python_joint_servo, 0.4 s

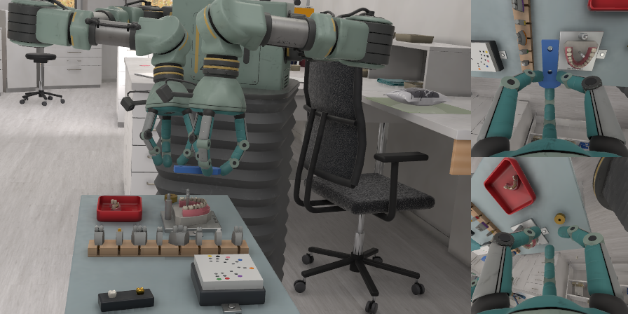R joints 92 24 -94 126 -140 99 109, 436 -30 89, 30 13 -95, -78 60 -16, 33, tips 0 -25 147, 21 12 146, -21 12 147. L joints 92 21 -87 82 -131 110 -102, 588 91 121, 13 0 -99, -61 -79 -8, 22, tips 0 20 146, 17 -9 146, -16 -9 146. Torso joints 398. Base. Camera 1608 321 381, -96 -18 -22, -20 98 6
right.servo_j([1.603, 0.425, -1.636, 2.191, -2.438, 1.732, 1.894])
right.gripper.move(0.033)
right.move_thumb(0.000, -0.025, 0.147)
right.move_index(0.021, 0.012, 0.146)
right.move_middle(-0.021, 0.012, 0.147)
left.servo_j([1.607, 0.371, -1.512, 1.439, -2.285, 1.916, -1.785])
left.gripper.move(0.022)
left.move_thumb(0.000, 0.020, 0.146)
left.move_index(0.017, -0.009, 0.146)
left.move_middle(-0.016, -0.009, 0.146)
torso.move(0.398)
base.move(0.000, 0.000, 0.000)

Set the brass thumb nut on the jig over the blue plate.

right.servo_j([1.619, 0.474, -1.688, 2.289, -2.458, 1.700, 1.779])
right.move_index(0.021, 0.012, 0.147)
left.servo_j([1.555, 0.323, -1.524, 1.512, -2.246, 1.957, -1.684])
left.gripper.move(0.007)
left.move_thumb(0.001, 0.012, 0.143)
left.move_index(0.007, -0.003, 0.141)
left.move_middle(-0.009, -0.005, 0.143)
